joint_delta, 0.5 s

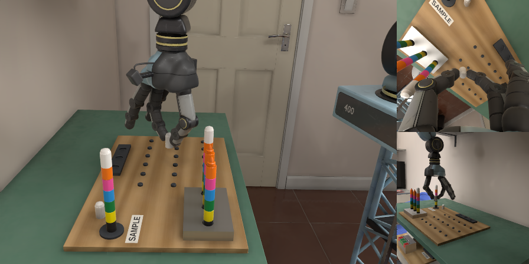R joints -17 25 -27 123 16 35 36, 593 -59 143, 2 -3 -100, 55 -83 4, 13, tips 0 -19 176, 30 101 174, 0 17 178, -30 106 171. Torso joints 506. Camera 679 599 425, -20 -90 -39, -98 21 3

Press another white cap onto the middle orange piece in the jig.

R358418467535442540682487t500507498i500497502m500489496r500495503
